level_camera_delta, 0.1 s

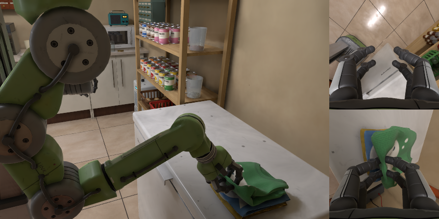R 199 479 541, 56 80 23, 73 -60 31, 1, tips 18 -10 144, 18 7 144, -18 9 144, -18 -8 144. L -398 425 1142, -2 100 8, 40 -7 91, 40, tips 18 28 147, 18 -28 147, -18 -28 147, -18 28 147. Base. Camera 560, 0 42 91, 100 -1 0

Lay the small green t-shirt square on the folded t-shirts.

R498506498503500494499t501520488i500471482m500469480r500529483 L500500500t500500500i500500500m500500500r500500500 B500500500
